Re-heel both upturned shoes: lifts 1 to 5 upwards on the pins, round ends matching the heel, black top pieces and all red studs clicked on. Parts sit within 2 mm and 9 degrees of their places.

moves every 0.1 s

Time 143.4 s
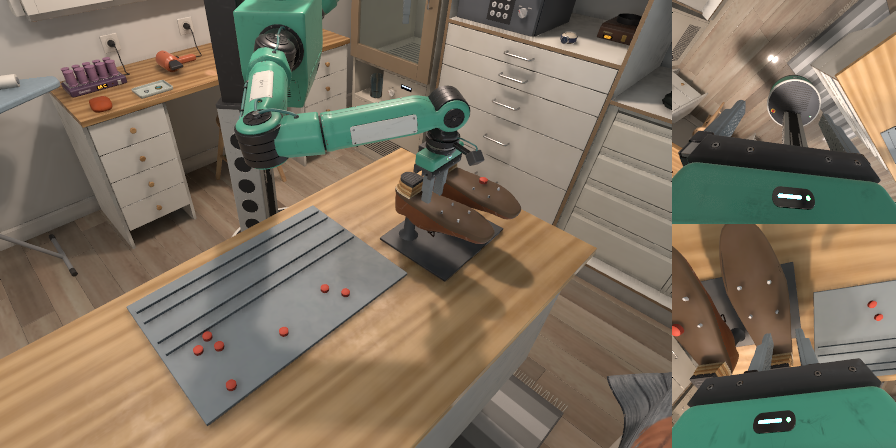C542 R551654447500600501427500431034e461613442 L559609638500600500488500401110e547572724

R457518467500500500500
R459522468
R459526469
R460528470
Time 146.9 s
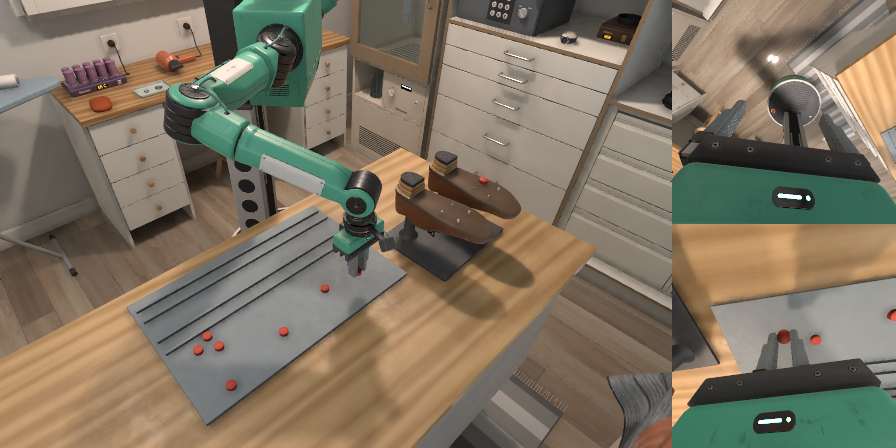C542 R512681420499600500427499431019e430602446 L559609638500600500488500401110e547572724

R539468525
R540470525
R539470526
R540471526
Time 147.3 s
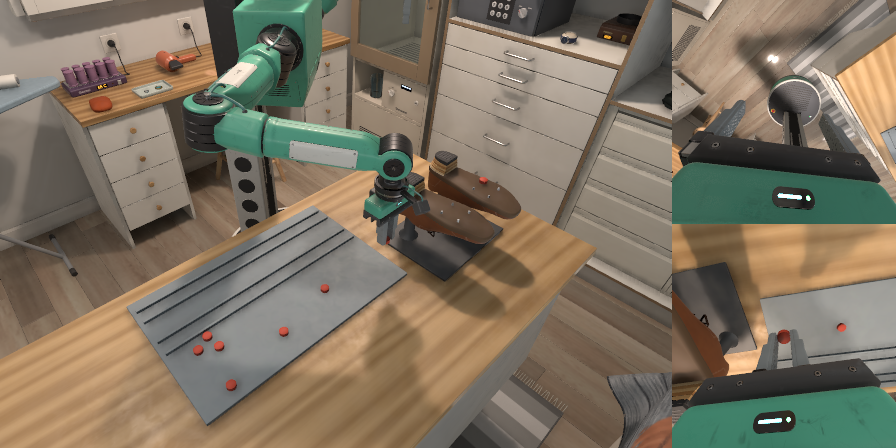C542 R528667431499600500427500431019e439606443 L559609638500600500488500401110e547572724

R540472526
R542474527
R543477528
R544481529
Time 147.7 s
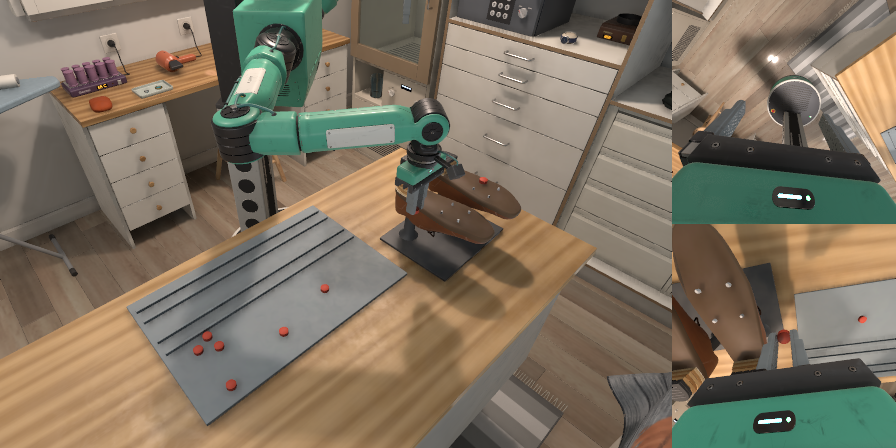C542 R545655443499600500427500431019e455611442 L559609638500600500488500401110e547571724

R546485530e545507501
R547489531
R548494531
R547500531
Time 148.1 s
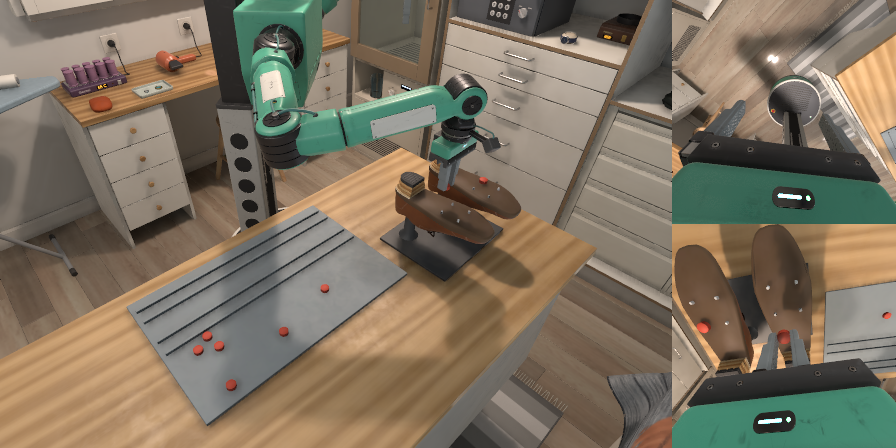C542 R565650456499600500427500431019e476615443 L559609638500600500488500401110e547572724

R546503530
R542506527
R531510520
R519512511
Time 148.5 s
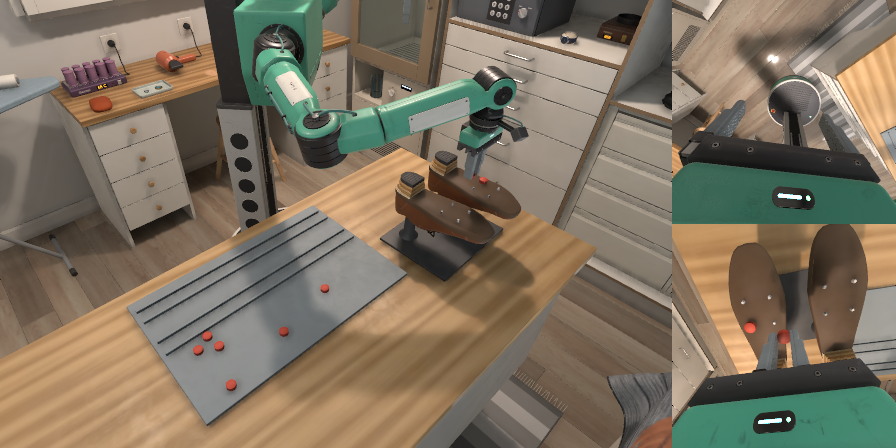C542 R581651467499600500427499431019e494618448 L559609638500600500488500401110e547571724

R509511504
R503508500
hold
hold
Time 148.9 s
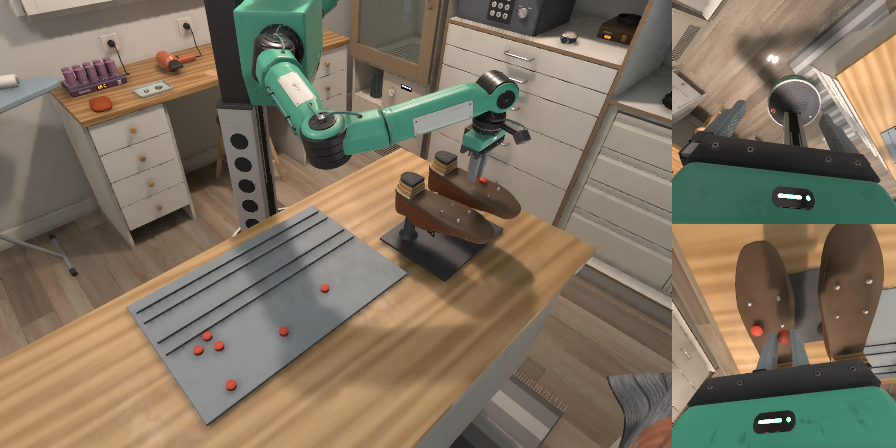C542 R583654469499600500427500431019e495619449 L559609638500600500487500401110e547571724

hold
hold
R503509497
R505514496
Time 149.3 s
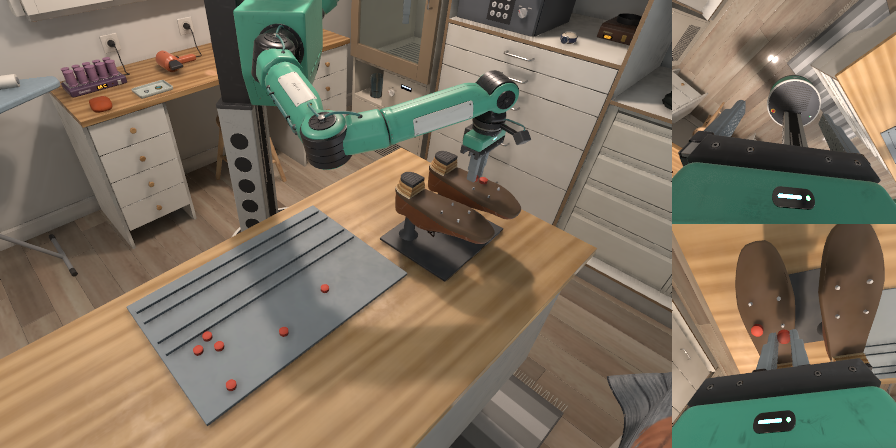C542 R583655469499600500427500431019e496619449 L559609638500600500488500401110e547571724

R505516497
R504513498499500500500
R502511499
R501509499
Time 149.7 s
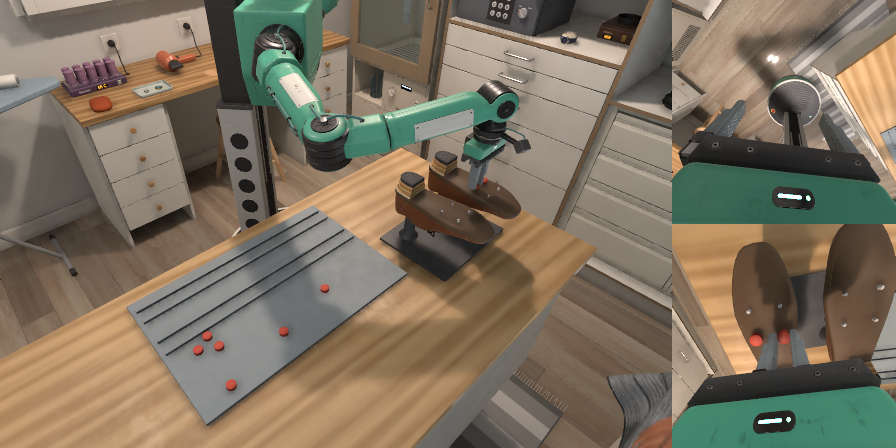C542 R584660468499600499427499431019e496620449 L559609638500600500488500401110e547571724

R501511499
R501514498
R501517498
R502520498
